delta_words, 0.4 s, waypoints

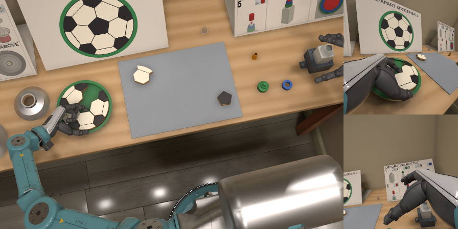R 407 1081 430, -78 59 20, 15 -13 98, 96, tips 15 -12 123, 21 106 124, 4 106 125. L -279 1323 316, 80 60 3, 4 0 -100, 37, tips 15 -10 124, 15 -82 125, 6 -44 67. Base. Camera 1352, 0 97 25, 100 0 0

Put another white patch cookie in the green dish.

L right 9 up 23 away 8 cw 1 tipleft 2 open 8t500506500i500493500m500500503
